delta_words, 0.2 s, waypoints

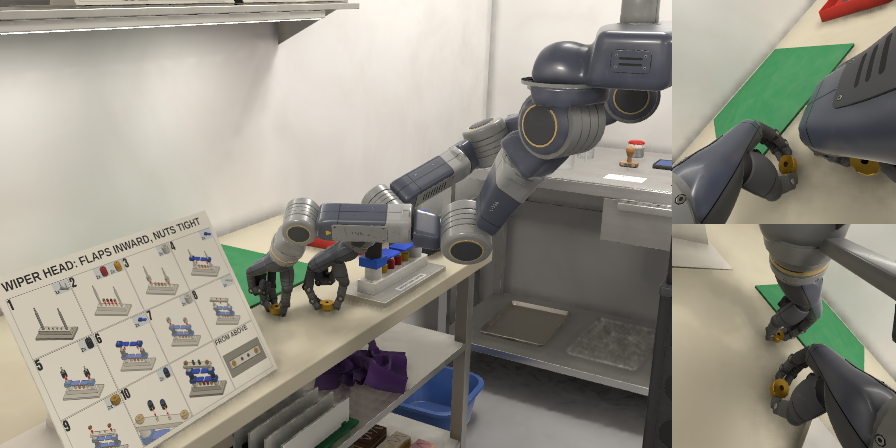R -19 613 1537, 1 100 0, -97 1 25, 23, tips 15 26 124, 24 65 126, 7 63 125, -10 40 64, -21 39 57. L -120 612 1514, 0 100 0, 61 -1 -79, 23, tips 16 -26 124, 24 -66 125, 7 -64 126, -10 -40 63, -21 -40 57. Base. Camera 1509, 0 28 96, 100 0 0

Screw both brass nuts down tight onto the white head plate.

R right 1 up 36 away 3 tipaway 0 close 15t501511498i499493498m499496499r500500497l501500498 L right 1 up 29 away 1 tipaway 0 close 15t500491498i500504499m499506498r500500497l500500498 B500500500
